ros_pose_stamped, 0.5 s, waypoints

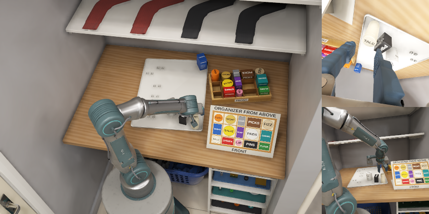R 367 -176 122, 48 13 -87, -26 96 0, 50. Base. Camera -626 -467 1526, 56 25 -79, 29 -95 -9
pose: {position: {x: 0.3674, y: -0.1765, z: 0.1219}, orientation: {x: -0.129, y: 0.957, z: 0.033, w: 0.257}}
gripper: {position: 0.0501}
base: {forward: 0.0000, left: 0.0000, turn_left: 0.000}

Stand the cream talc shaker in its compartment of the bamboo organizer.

pose: {position: {x: 0.3670, y: -0.1767, z: 0.1075}, orientation: {x: -0.126, y: 0.957, z: 0.033, w: 0.259}}
base: {forward: 0.0007, left: -0.0001, turn_left: 0.000}
